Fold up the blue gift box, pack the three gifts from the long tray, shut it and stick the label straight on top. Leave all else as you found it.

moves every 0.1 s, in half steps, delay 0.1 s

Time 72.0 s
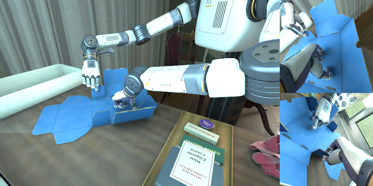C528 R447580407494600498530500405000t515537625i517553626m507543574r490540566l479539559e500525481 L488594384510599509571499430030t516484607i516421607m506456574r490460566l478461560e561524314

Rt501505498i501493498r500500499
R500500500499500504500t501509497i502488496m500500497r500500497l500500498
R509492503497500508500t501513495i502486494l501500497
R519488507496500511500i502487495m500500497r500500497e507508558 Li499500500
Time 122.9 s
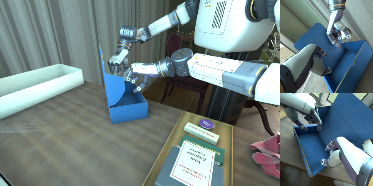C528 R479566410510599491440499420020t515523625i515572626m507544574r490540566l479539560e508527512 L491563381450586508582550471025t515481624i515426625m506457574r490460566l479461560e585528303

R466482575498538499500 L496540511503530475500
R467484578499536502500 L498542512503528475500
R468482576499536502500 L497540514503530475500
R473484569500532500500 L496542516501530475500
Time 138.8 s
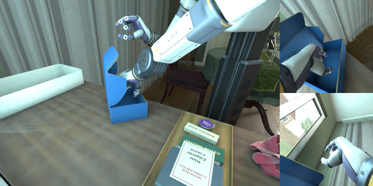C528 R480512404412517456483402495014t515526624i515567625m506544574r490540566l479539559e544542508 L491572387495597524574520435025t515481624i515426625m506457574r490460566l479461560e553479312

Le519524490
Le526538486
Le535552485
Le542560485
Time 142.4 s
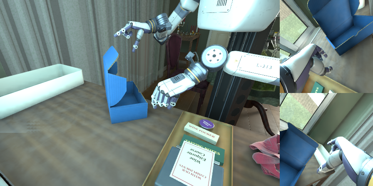C528 R483528425442576473431436467069t515490624i515604624m506544574r490540566l479539559e540531526 L521573358484599506597515519025t515481624i515426625m506457574r490460566l479461560e626530319

hold
hold
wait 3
R502498501 L502498501
R504496501 L504496501
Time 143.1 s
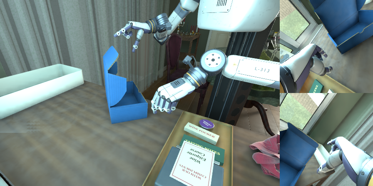C528 R483528425441576473431436467069t515490624i515604624m506544574r490540566l479539559e540531526 L521575356484599504596515524025t515481624i515426625m506457574r490460566l479461560e627532322

R504498501
hold
L500500500
hold
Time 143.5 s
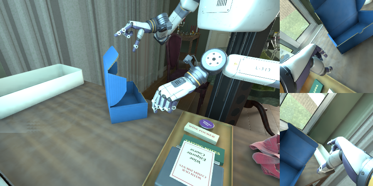C528 R484527425441576473431436467069t515490624i515604624m506544574r490540566l479539559e540531526 L522575356484599504596515524025t515481624i515426625m506457574r490460566l479461560e628532322

hold
Lt500502500i500497501m500500502
Lt500509501i501488502m500500514r500501505l500500502
Lt500521501i501478501m499483537r499495532l502503517
Lt500526499i505476499m498452547r496466553l498485542
Lt500523497i505482497m498441535r498442548l494450545
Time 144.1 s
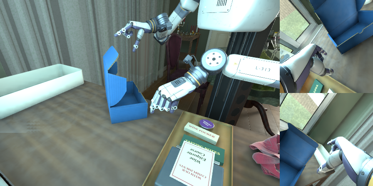C528 R484527425441576473431436467069t515490624i515604624m506544574r490540566l479539559e540531526 L522575357484599504596515524061t515499626i517404627m505442611r489456599l480463579e628532322

Li504490497m500460515r499443524l492437526
Lm500480501r500468505l494453503
Lt500502500m500491500r500485498l499480494
Lm500493499r500492498l500491495
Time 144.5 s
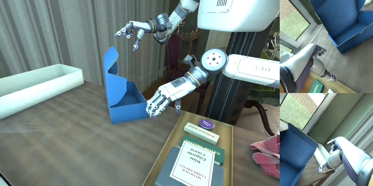C528 R484527425441576473431436467069t515490624i515604624m506544574r490540566l479539559e540531526 L522575357484599504596515524096t515512623i520399626m504399626r488400623l472403606e628532322

hold
L500500500500498500500t500497501i501499500m500501500r500501499l500498499
R495512509503498491500 L510498489498488499500t500496501m500504500
R486528520510496478500 L525496473498476499500t500495501m500503500l500502501
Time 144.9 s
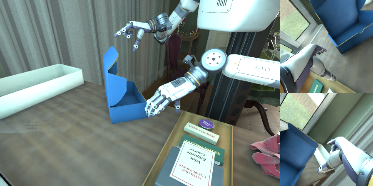C528 R484527425442577473431436467069t515490624i515604624m506544574r490540566l479539559e540531526 L522575356484599504596515525096t515511623i521399626m504395625r488396621l472399604e628532322

R480536531517494470500 L537496462496466499500t500494501i500502500m500505500r500505500
R479538535519490466500 L543496458496462499500t500494500i500505500m500505500r500506500l500503502
R478542532519486466500 L544496456497460497500t500494500i500504500m500505500r500506500
R474542531518484468500 L542494454497460497500t500495500i500505500m500507500r500506500l500503502e531502520
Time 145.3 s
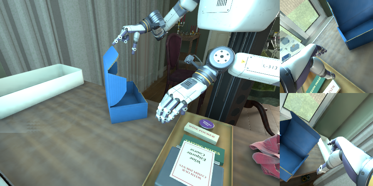C528 R480535432460590480422456457069t515489624i515604624m506544574r490540566l479539559e536524531 L530574349484599498588514546087t515504624i521402626m504401625r488402621l472401605e634533326

R472544530520484469500 L542496456494460498500t500494500i500504500r500506500l500505502e526504522
R470546530518484468500 L542500456494460498500t500494500i500506500m500505500r500506500
R471544526518484468500 L541504458494460498500t500494500i500503500m500505500r500506500l500502501
R472542524517484472500 L539508457497460497500i500503500m500505500l500504502
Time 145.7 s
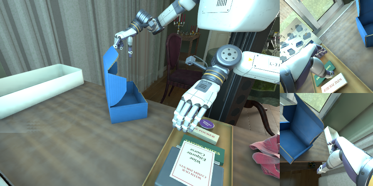C528 R475545438482598489420479443069t515489624i515604624m506544574r490540566l479539559e530515536 L538573339487599492572515568074t515497624i521408626m504407625r488409621l472406607e640533331

R481528517511488481500 L537516462497462497500i500503500m500505500
R491514507 L532524465497464497500i500503500
R499502502 L523522479496476499500t500499500i500499500m499500500
L510510489498488499500t500494500i500501500m500501500
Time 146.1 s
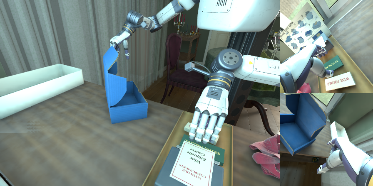C528 R472550441494600495423492437069t515489624i515604624m506544574r490540566l479539559e526511535 L546577332492599487552515584067t515494624i521411626m504413625r488412621l472410609e644536338

Lt500499500i500499500
R500500500501500498500 Lt500501500i500503500m500501500
hold
hold
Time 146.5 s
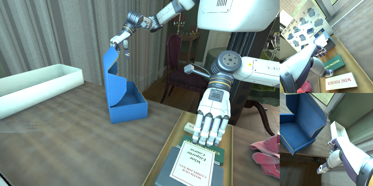C528 R473550441495600495423493437069t515489624i515604624m506544574r490540566l479539559e526511535 L546577331492599486549516586065t515493624i521412626m504413625r488412621l472410609e644537339

L500522500e499498497
L500542500e499500502
L498548495
L495540490505500498500
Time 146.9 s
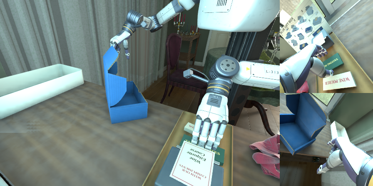C528 R473550441495600496423493437069t515489624i515604624m506544574r490540566l479539559e526511535 L546583331493599486550515585065t515493624i521413626m504413625r488412621l472410609e644536339

L493530489516500491500
L493522489524500486500
L496510492519500488500
L499504497
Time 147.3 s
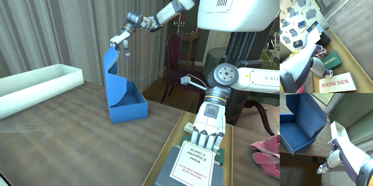C528 R473550441495600496423493437069t515489624i515604624m506544574r490540566l479539559e526511535 L545589329499600498550502587065t515493624i521413626m504413625r488412621l472410609e642537338

R500500500
Lt500494500i500504500m500506500r500506500l500505500
Lt500498500i500499500m500501500
Lt500494500i500501500m500501500l500505500
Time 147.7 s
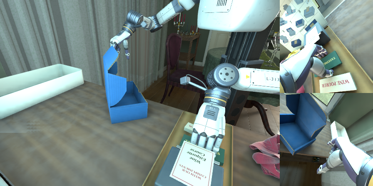C528 R473550441495600495423493437069t515489624i515604624m506544574r490540566l479539559e526511535 L545589329500600500550500586061t515491624i521415626m504416625r488415621l473414610e641537337

Lt500490500i500504500m500502500r500504500l500503500
Lt501488499i500507499
Lt501489499m500504499l500503500
Lt500490499i500506500m500505500l500504500
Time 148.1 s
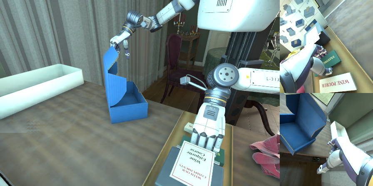C528 R473550441495600496423493437069t515489624i515604624m506544574r490540566l479539559e526511535 L545589329500600500550500586052t516484624i521418625m504417625r488419621l472418609e641537337

Li500507500m500505500l500504500
hold
Lt500489498m500505499l500502500
L501496503
L504480508
L508462518
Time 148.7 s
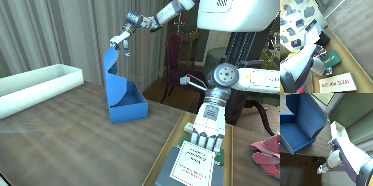C528 R473550441495600496423493437069t515489624i515604624m506544574r490540566l479539559e526511535 L545589329500600499550500586051t516485624i521419626m504419625r488419621l472423609e641537337

L507442534500504500500e499500496
L500430553500508500500e488504498
L487434576500516500500
L477452592501522498500
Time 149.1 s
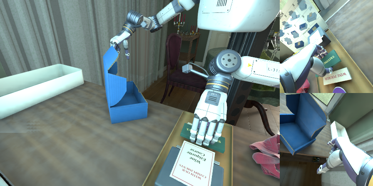C528 R473550441495600496423493437069t515489624i515604624m506544574r490540566l479539559e526511535 L546578336500600499552501585050t516484624i521419626m504419625r488420621l472423609e641537337

L477466587501522498500
L482474568500518500500t500489499i499508499r500501500l500501500
L490486539
L497496514502504501500
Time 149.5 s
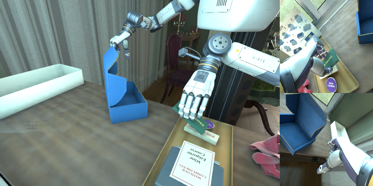C528 R473550441495600496422493437069t515489624i515604624m506544574r490540566l479539559e526511535 L542570352500600499564501577048t515483624i521418626m504422625r488421621l472423609e633542341

hold
hold
hold
R500500500
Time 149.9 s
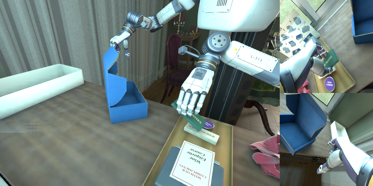C528 R473550441495600496423493437069t515489624i515604624m506544574r490540566l479539559e526511535 L542569354500600500565500576048t515483624i521418625m504422625r488421621l472424609e633542342

hold
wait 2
R488502493498486499500 L483484513500506500500
R474506489498472499500 L462468529500514500500e444516503
R467506486496464499500 L438458548500520500500e413524511
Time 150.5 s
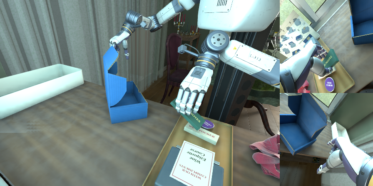C528 R471550440495600495426493433069t515489624i515604624m506544574r490540566l479539559e525511535 L540567356500600500567500574048t515483624i521418625m504422625r488421621l472424609e631543342

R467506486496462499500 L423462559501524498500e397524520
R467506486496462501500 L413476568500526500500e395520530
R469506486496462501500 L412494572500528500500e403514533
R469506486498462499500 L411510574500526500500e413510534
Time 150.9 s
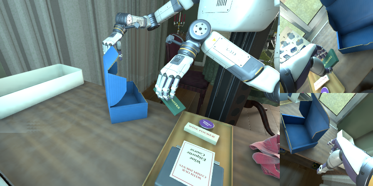C528 R465551437498600492446492416069t515489624i515604624m506544574r490540566l479539559e521508533 L524561368500600500578500562048t515483624i521418625m504422625r488421621l472424609e612547345

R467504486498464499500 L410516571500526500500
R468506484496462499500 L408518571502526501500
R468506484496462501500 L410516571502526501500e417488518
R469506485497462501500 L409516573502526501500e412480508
